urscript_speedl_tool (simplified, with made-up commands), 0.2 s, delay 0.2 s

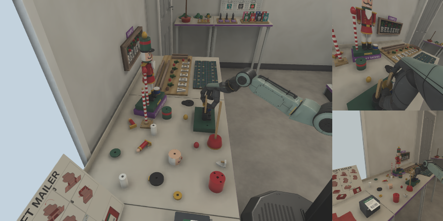R 186 643 884, -37 92 -12, -37 -3 93, 15, tips 23 32 129, 23 78 131, 8 54 76, -13 52 67. Base. Camera 739, -2 61 80, 100 3 0

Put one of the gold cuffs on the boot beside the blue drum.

speedl(in_tool([-0.010, -0.002, 0.022, 0.00, 0.00, 0.00]), a=5)
rq_move(255)
set_thumb([0.000, 0.000, 0.000])
set_index([0.001, -0.006, -0.005])
set_middle([0.000, 0.000, 0.000])
set_ring([0.000, 0.000, 0.000])
set_base([0.000, 0.000, 0.00])
